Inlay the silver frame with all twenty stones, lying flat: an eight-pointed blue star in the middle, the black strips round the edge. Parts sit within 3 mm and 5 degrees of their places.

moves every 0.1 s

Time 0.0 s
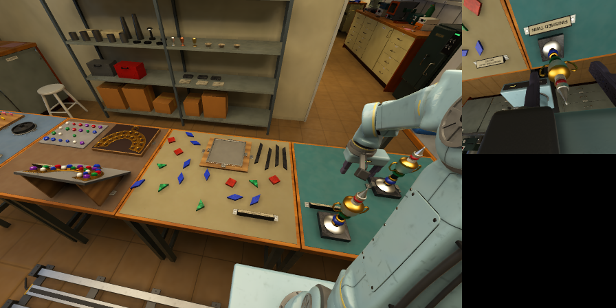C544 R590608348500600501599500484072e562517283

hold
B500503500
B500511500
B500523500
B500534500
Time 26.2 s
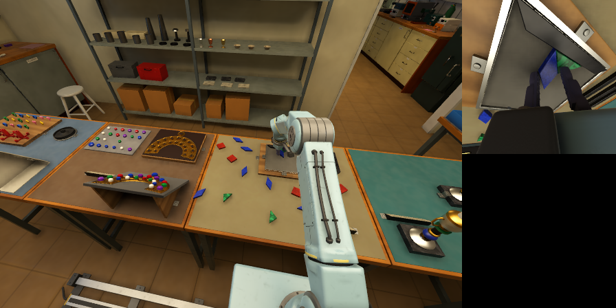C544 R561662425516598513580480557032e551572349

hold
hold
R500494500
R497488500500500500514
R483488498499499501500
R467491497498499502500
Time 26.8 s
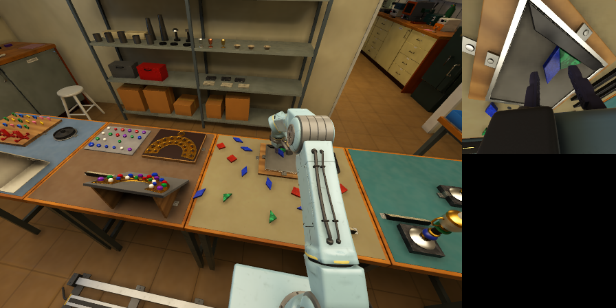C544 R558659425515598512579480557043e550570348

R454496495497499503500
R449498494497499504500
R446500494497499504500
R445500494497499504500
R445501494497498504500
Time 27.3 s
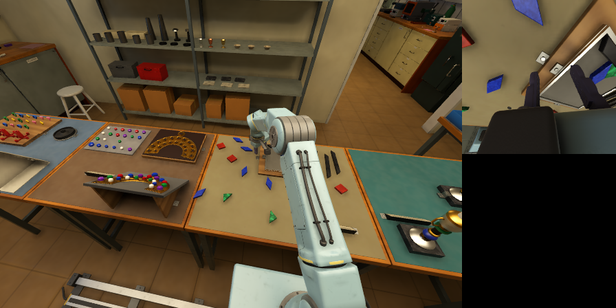C544 R528657421508599506579490560046e538569347

R446500494497498504500
R446500494497499504500
R446501494497499504500
R453505495498499503500
R459508496498499503500
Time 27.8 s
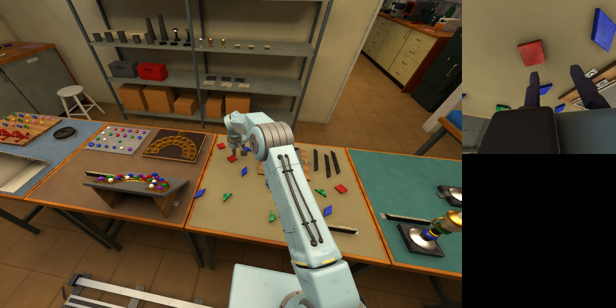C544 R501659418501600502578498562046e525575346

R472509497
R484509498499500501500
R494505499
hold
hold
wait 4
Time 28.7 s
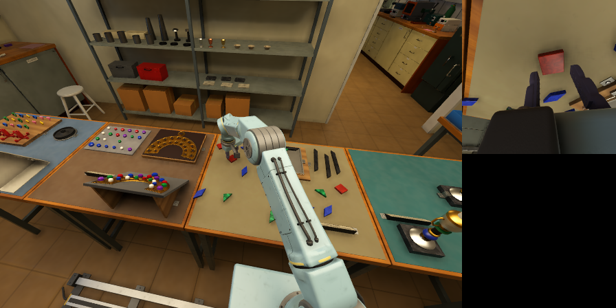C544 R494661417500600500578500563046e521579347

R501500501
hold
hold
hold
R500505499
R500511499500499500500
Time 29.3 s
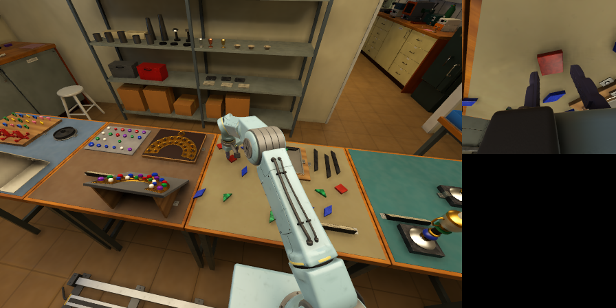C544 R495662417500600500578500563046e521579347

R500513500
R501510501
R501506501
R501504501
hold
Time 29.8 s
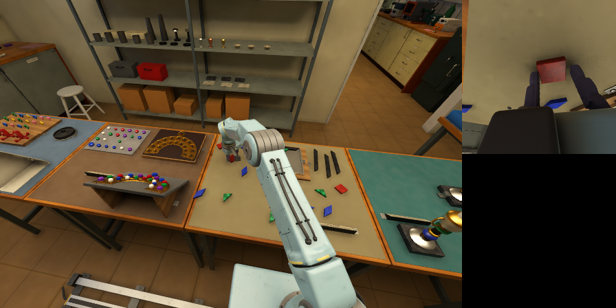C544 R495667417500600500577500563046e521582348

hold
R501500500500500500460
R501500500500500500460
R500500500500500500460
R500500500500500500490
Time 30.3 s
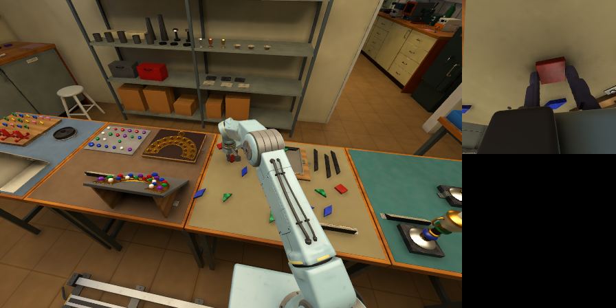C544 R495667417500600500577500563039e521582348

R500500500500500500490
R500500500500500500490
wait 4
R500494500
R502487500
R512481501501496500500
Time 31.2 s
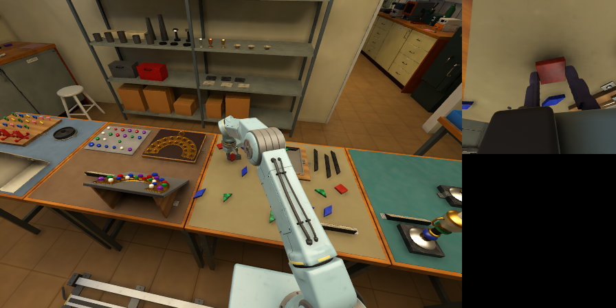C544 R496663417500600500577500564038e521580348

R525479504501491500500
R537481506502487500500
R545487506503485499500
R549493506503483499500
R550496507503483499500
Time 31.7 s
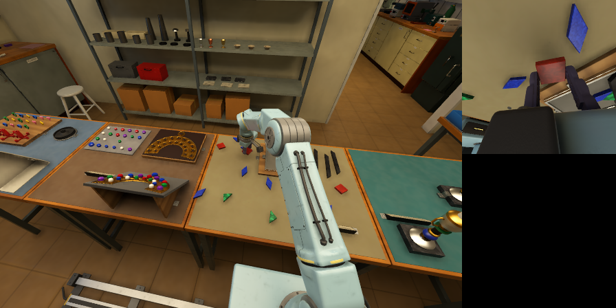C544 R518656421500600505557495582038e535571347

R549499507503483498500
R550499508503483498500
R550501507503483498500
R549501507503483498500
R543501506503485498500
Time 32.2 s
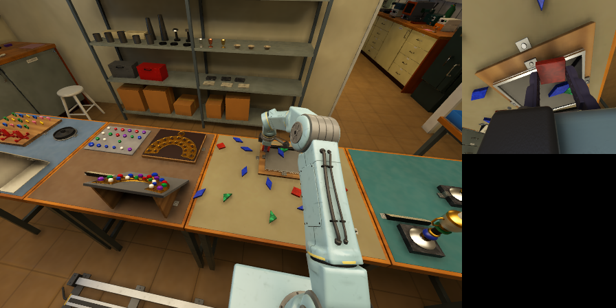C544 R545656425502599511528488595038e552569347

R537502505502488498500
R526503503502491498500
R515503502501494499500
R507501501
hold
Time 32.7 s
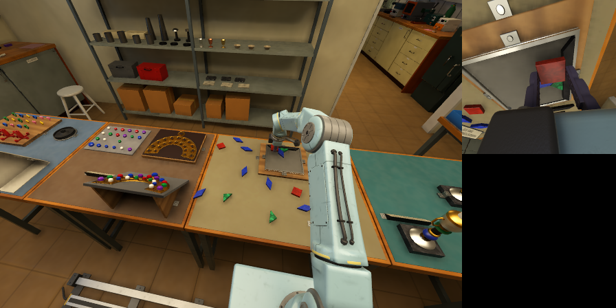C544 R555657426502599514516486598038e560570347

hold
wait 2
R500503500
R501507500501500500500
R501508501
R501507501
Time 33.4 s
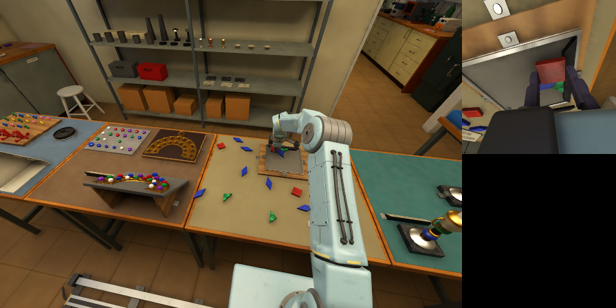C544 R555659426503599514516485598038e561571348

R502506501
R503505501
R502503501
R500502501500500500510
R500501501500500500505
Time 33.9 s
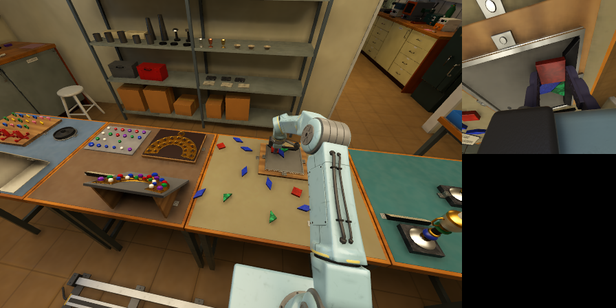C544 R556662427502599514516485598038e561573349

hold
R500500500
hold
hold
R499495500
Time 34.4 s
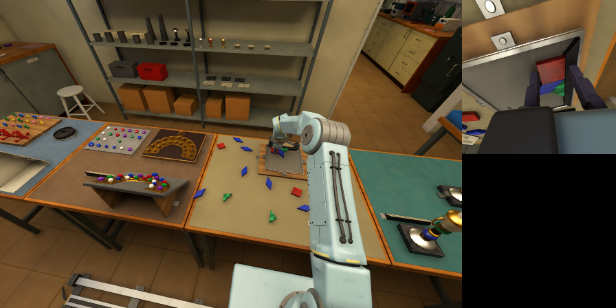C544 R556662427502599514516485598043e561573349

R497491501500499501491
R486490503498498503500
R474492506497498504500
R460495509496496506500
R454497511496495508500
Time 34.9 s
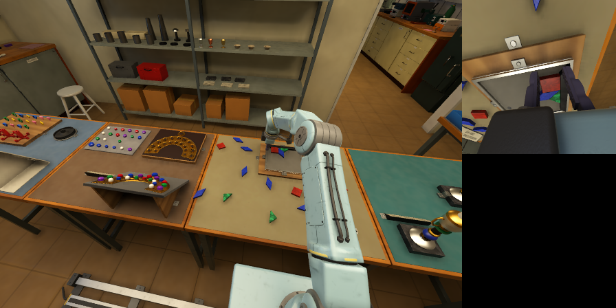C544 R543657430494599510512491599034e557576350

R453501511496495508500
R453502511496495508500
R458504509496496508500
R466507508497497507500
R478507505498498504500
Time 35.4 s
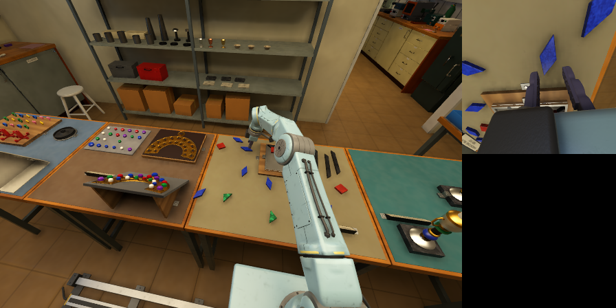C544 R521659435480598502505499600034e547592355

R487507503499499502500
R495504501
hold
hold
hold
hold
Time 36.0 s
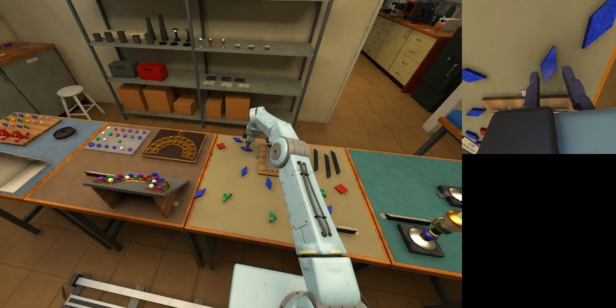C544 R519661435479598501505500600034e544596356

R500506500
R500511500
R500513501
R500510501
R500507501
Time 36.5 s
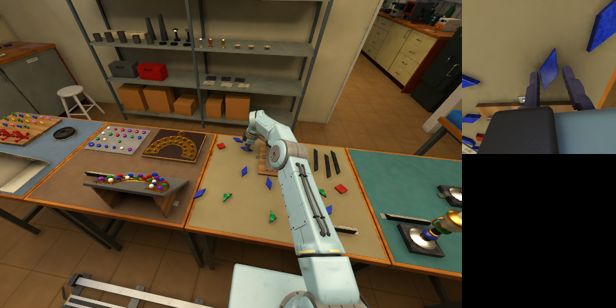C544 R519666436479598501505499600034e544599357

R500504501
R500502501500499500500
hold
hold
R500499500500500500466
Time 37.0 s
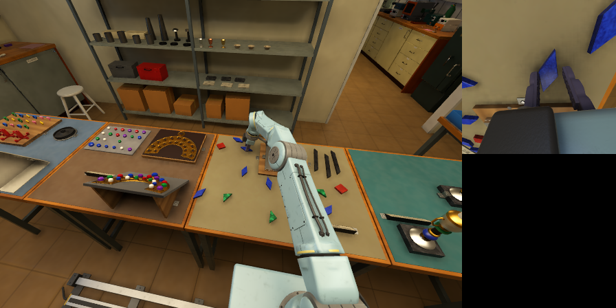C544 R519667436479598501504500600034e544601357

hold
hold
hold
hold
hold
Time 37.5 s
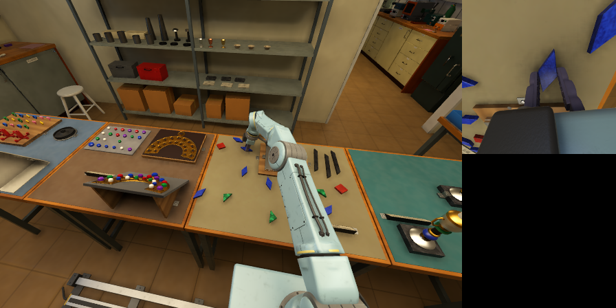C544 R519667436479598501504500600027e544601357

R500494500
R502487499
R512481495502501500500
R523479490504503500500
R534481486505504500500
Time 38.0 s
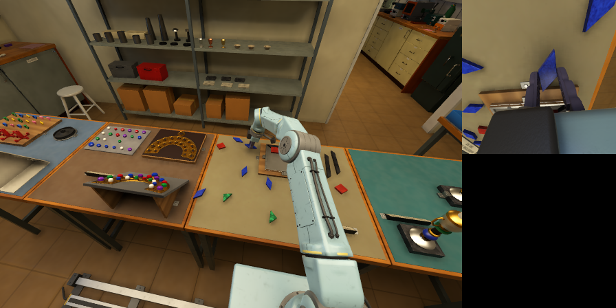C544 R526658433479598506507495600027e549588355

R539487482506503499500
R543493480507504499500
R546496478507504499500
R545500479507504499500
R540502482506504500500
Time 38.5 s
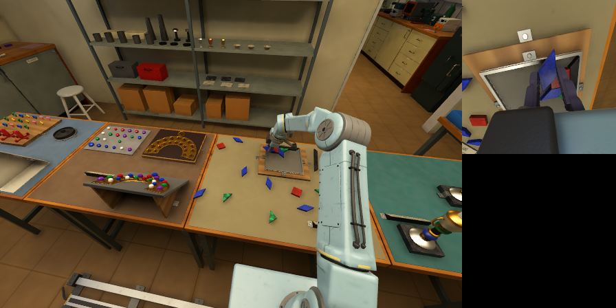C544 R549656422482596520513482598027e568567344

R532503485504503500500
R522504490503502499500
R510503496
R503501498
hold
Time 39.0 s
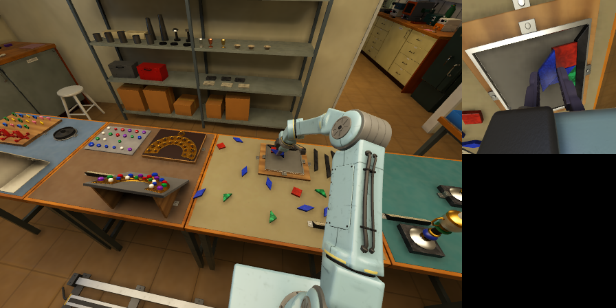C544 R557657419483596524516479596027e575563340

R500500500
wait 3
R501503500
R502507500
R502508501
R501507501
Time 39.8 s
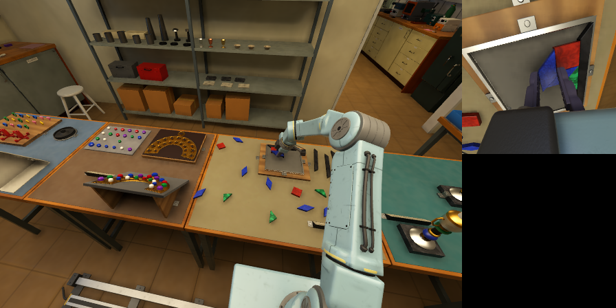C544 R558660419483596524516479596027e575565341

R500505501
R501504501
R501503501
R500503500501500500510
R500502500501500500505
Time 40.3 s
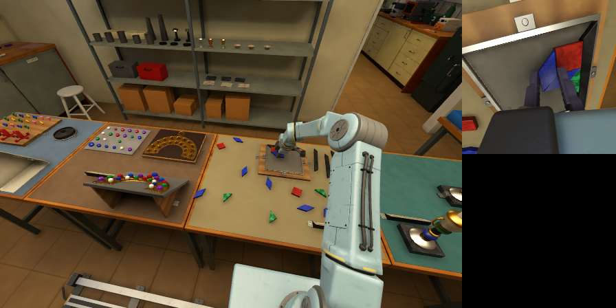C544 R558662419483596524516478596027e576566342

hold
hold
hold
hold
R500494500
R498488502500500500475
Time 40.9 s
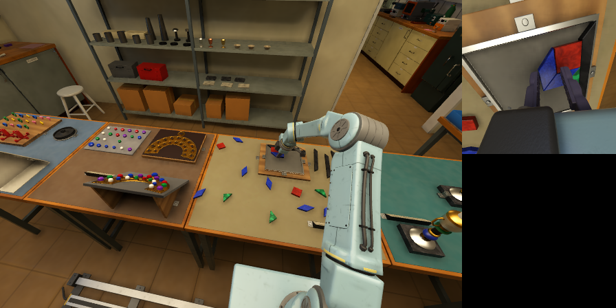C544 R558661419483596525516478596032e576566341

R487487510502500500500
R475490520504501500500
R465495528506502499500
R461498533507503499500
R457499535508503499500
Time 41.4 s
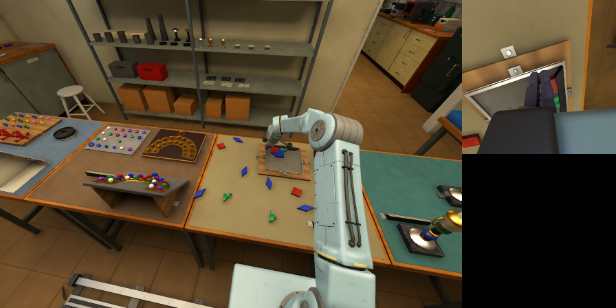C544 R542657433485593534519469593003e565568345

R458499534508503500500
R458500534508503500500
R459500535508503500500
R458500535508503499500
R459500533508503499500
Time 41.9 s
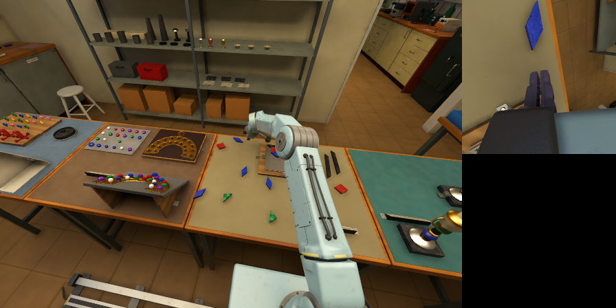C544 R522656449487588546523458587003e545581352

R462503530508502500500
R469505526507502500500
R480506518
R487507511502501500500
R495505505
